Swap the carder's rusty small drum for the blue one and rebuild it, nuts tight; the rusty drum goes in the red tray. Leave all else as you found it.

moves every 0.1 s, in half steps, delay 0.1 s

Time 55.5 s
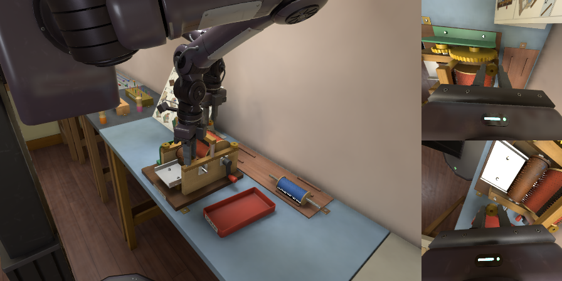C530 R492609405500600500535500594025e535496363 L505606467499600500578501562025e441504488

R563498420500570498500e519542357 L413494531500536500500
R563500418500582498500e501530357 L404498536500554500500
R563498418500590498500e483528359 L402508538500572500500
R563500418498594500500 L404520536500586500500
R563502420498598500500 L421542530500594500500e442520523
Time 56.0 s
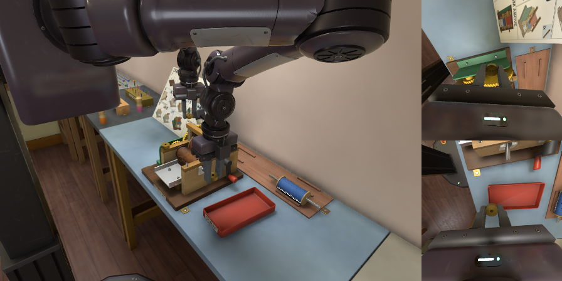C530 R510608384500600500587500549025e537505325 L482605476500600500597500524025e422499499

R563508420500598498500 L440566523500596500500e462550517
R558530429500594498500 L461590515500592502500e487566510
R549552440498590500500e468528449 L481598508500586500500e504568500
R533574458498582500500 L492598503500570500500e519566492
R519592472500570498500 L496598500500554500500e523568487
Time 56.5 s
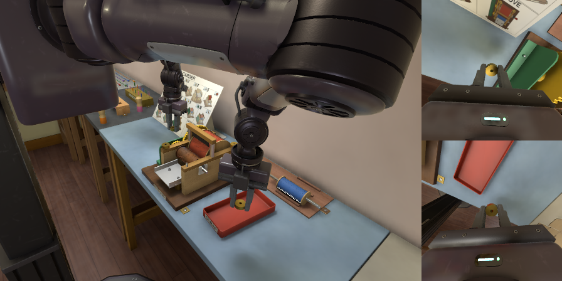C530 R526615364499600500592501460025e526510299 L468625481499600500581501442025e413511502

R509596489500554498500e515536526 L498580500500532498500e515558488
R500594498500542498500 L496558500500514498500e509540491
R494578501502524498500 L496536500
R496556500502508498500 L496522498500502500513
R496536500500502500500 L498508498
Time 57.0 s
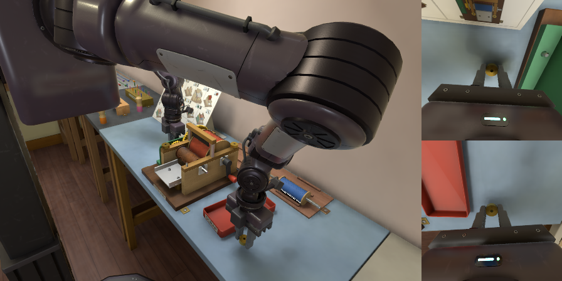C530 R529641360500600499563500422025e529519305 L468645482499600500562500422025e416524500

R498522500500500500513 L498502498
R498508500
hold
hold
hold
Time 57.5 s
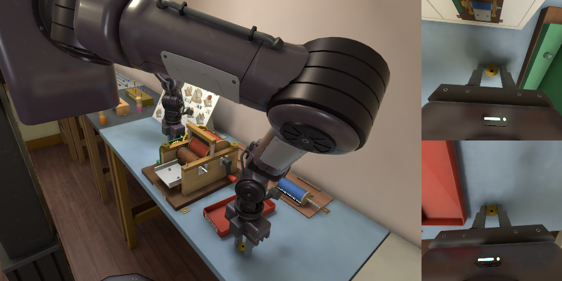C530 R529646360500600499562500421025e530522308 L468646481499600500562500421038e417525499

hold
hold
hold
R498486498 L498484500
R498468498500502500462 L498468500500504498497
R498440500500512500500 L498442498500524498500
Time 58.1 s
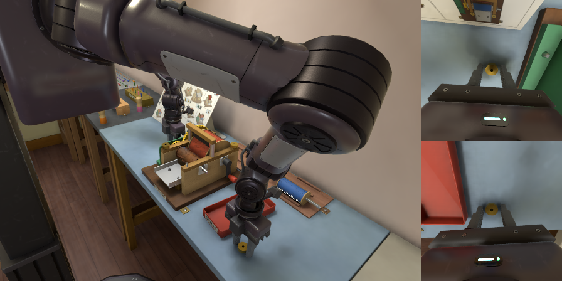C530 R529644360500600499562500421038e530521308 L468644482499600500562500421038e417524499

R498418500500524500500 L498418498500550500500
R498402500500540500500 L496400498500572502500e481440512
R496396500500554500500 L496396498500586502500e475444511
R497394506500568500500 L497394494500596500500
R498396516500578500500 L498398484500600500500
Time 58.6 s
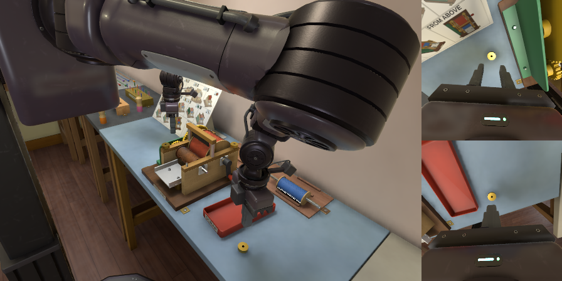C530 R529620360500600500531500405000e525514297 L468620481500600500505500400035e411511503

R498404536498588500500 L498406464500604502500
R497418557498594502500e535482544 L499418442498606502500
R497442577500598502500e549482573 L499444422498606502500
R497466591498600500500 L497470408500604500500
R494484601498602500500e553490608 L496488400500602500500e562476477
